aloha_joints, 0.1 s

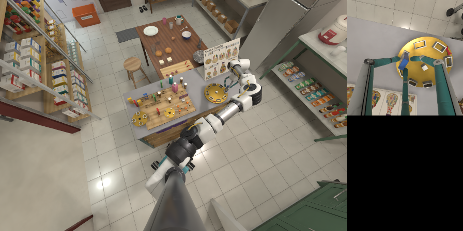R joints 53 114 -87 68 114 -66 -95, 60 -905 91, -2 -4 -100, 70 71 -4, 35, tips 0 -24 199, 20 12 199, -20 13 200. Torso joints 401. Base. Head -50 68. Camera 21 -58 1041, 24 -28 -93, -76 -65 0
[0.924, 1.983, -1.512, 1.191, 1.994, -1.156, -1.656, 0.20, 0.000, -0.024, 0.199, 0.020, 0.012, 0.199, -0.020, 0.013, 0.200, 0.401, 0.000, 0.000, 0.000, -0.865, 1.186]

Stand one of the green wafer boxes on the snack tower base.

[0.912, 2.014, -1.453, 1.212, 1.979, -1.202, -1.644, 0.22, 0.000, -0.026, 0.199, 0.022, 0.013, 0.199, -0.022, 0.014, 0.200, 0.401, 0.000, 0.000, 0.000, -0.864, 1.186]
